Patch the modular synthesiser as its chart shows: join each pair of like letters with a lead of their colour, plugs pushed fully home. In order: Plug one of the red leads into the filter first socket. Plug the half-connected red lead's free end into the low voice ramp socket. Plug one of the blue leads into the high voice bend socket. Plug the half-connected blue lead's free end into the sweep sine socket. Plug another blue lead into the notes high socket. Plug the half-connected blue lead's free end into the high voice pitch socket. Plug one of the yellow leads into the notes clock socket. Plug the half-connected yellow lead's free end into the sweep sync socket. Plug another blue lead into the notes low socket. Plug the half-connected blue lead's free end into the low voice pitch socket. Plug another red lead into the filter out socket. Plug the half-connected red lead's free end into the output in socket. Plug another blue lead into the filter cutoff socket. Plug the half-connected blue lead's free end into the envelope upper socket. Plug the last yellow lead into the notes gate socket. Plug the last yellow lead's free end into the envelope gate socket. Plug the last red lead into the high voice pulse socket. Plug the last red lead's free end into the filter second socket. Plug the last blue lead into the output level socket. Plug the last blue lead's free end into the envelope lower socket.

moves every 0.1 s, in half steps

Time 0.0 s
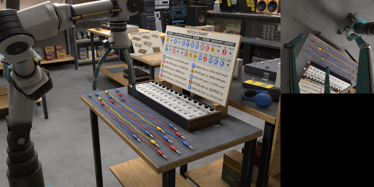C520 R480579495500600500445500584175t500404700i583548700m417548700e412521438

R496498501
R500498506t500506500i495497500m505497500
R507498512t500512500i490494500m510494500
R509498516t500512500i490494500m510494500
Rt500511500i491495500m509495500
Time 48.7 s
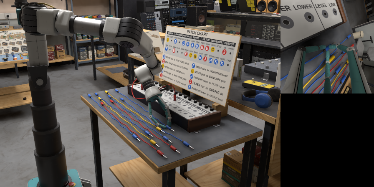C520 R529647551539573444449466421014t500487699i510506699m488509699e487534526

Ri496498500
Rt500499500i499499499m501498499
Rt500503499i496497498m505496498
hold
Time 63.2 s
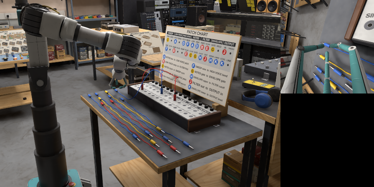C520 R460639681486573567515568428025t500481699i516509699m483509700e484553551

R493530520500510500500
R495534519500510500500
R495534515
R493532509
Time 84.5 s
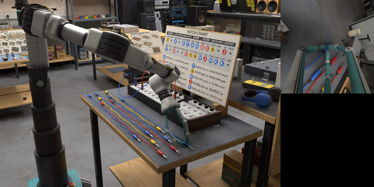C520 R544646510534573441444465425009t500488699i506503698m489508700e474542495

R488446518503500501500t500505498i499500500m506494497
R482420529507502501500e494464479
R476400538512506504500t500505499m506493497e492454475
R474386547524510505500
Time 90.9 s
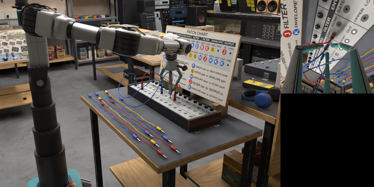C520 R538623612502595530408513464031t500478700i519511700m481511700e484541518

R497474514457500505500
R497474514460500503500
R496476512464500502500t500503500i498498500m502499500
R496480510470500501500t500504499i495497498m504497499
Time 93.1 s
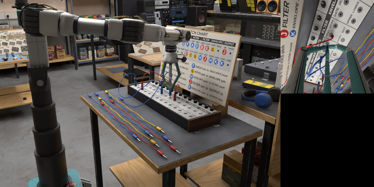C520 R539622613500600500407500463005t500492700i510505700m494504700e489534541

R496540500t500509497i489494496m509495496
Rm509495497
R497528499
hold
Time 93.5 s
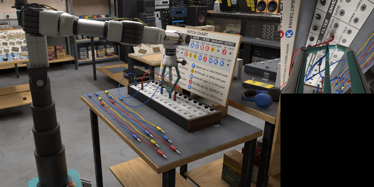C520 R539626614500600501407500463004t500493699i509506699m494504699e488536541

hold
R497510499t500506499i493495498m506496498
R497504499t500502499i498498499m502499499
R496498500t500499500i501500500m499500500
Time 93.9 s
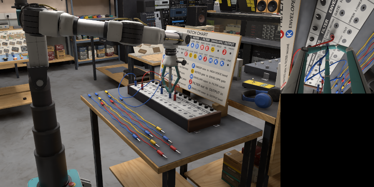C520 R539626614500600501407500463004t500493699i509506699m493504699e488536541

R495490498i501501500m499501500
R495474498t500498500i502501500m498501500
R496452500t500498500
R494422500t500493500i505503500m495503500
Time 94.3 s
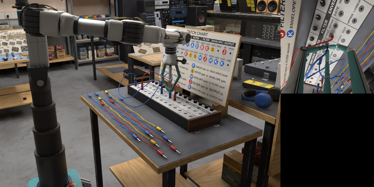C520 R539623613500600500407500463009t500490699i511507699m491505699e489534540

R486400503500498500500t500491500i506503500m493504500
R470388506502492499500i504502500
R451388507506484498500
R434408507511474496500m498501500
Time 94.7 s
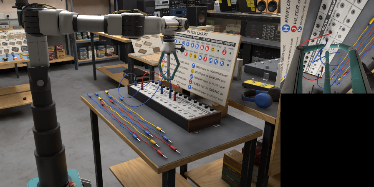C520 R535606614501600502409501459024t500482699i516509699m485509699e489526536

R421434508517466493500m499501500
R415458508521460494500
R414470511521458494500m500500501
R412480512521458494500
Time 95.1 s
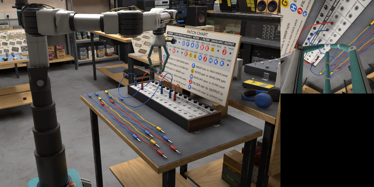C520 R522597616504599513420511441025t500481699i516509699m484510699e487524524

R411488514521458494500
R409496515523456493500e483514442
R410500517523456493500
R411504521522456491500
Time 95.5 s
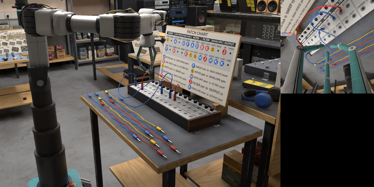C520 R508596619504596526437522425024t500481699i516509699m484509700e485526514

R412510523522456491500
R415516526523456493500
R419520529523458493500
R422526531523458493500
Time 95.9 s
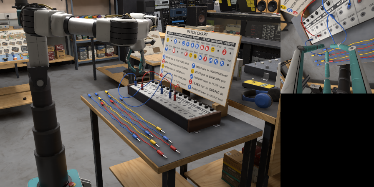C520 R494598624500592539459535416024t500481699i516509699m484509700e482531508

R425530534522458491500
R431538538522456491500
R437544541522456491500
R444550542522456491500
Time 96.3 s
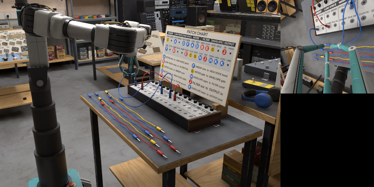C520 R482604631494587549483548414024t500481699i516509699m484509700e481538507

R450556542522458491500
R456564541522458491500
R464570538523458493500
R471576535523458493500
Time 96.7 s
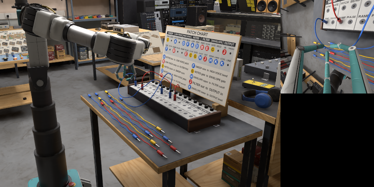C520 R474614638484581557506558419024t500481699i516509699m484509700e479548509

R476580531522458491500e483564511
R481590527520462492500
R485598521517468493500
R489596515511480496500
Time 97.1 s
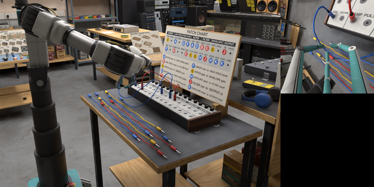C520 R471626643475575561524566429024t500481699i516509699m484509700e477559512

R493582509
R493552505
hold
hold
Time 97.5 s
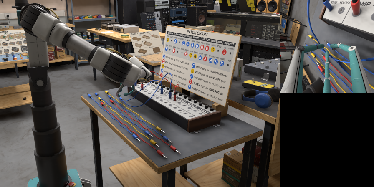C520 R469639644472573562529568433024t500481699i516509699m484509700e474565514

hold
R498500501
hold
R496508506
R495526515499498498500
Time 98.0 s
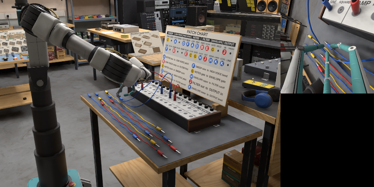C520 R470640644472573562529568433024t500481699i516509699m484509700e474566514

R493542520
R494550517500498500500
R494542511500498500500t500504500i497498500m505497500
R493524505
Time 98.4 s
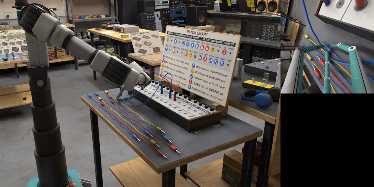C520 R469647647471573562530568433022t500482699i515509699m485507699e473570518

R494510500t500504500i497498500m505499500
Rt500504501i496499501m505501501
Rt500504500i500502501m504501501
Rt500501500m500504501
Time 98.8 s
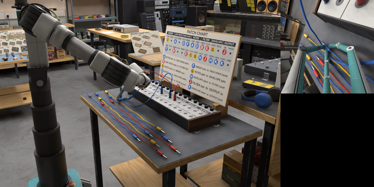C520 R469648647471573562531568434013t500487700i513505699m489502699e473571518

Rt500506498i493499498m507500498
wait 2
R496504501
Rt500506498i492498498m508499498
R496500501t500507498i490497498m510498498
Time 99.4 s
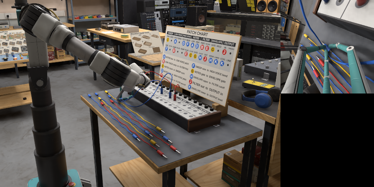C520 R468648647471573562531568434011t500489699i512505699m490502699e473571518

R496496501i490497497m510498497
R496492501
R496484501
R500466494t500506498
